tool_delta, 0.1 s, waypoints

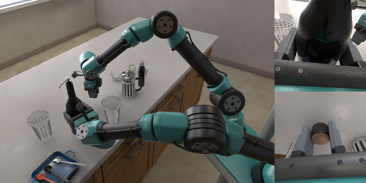R -222 696 881, 1 100 1, 17 -1 99, 31. L -253 613 653, -69 1 72, 72 0 69, 75. Camera 783, 0 61 79, 100 -1 0

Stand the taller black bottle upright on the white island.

R500500525500501493469 L501500500500500500490
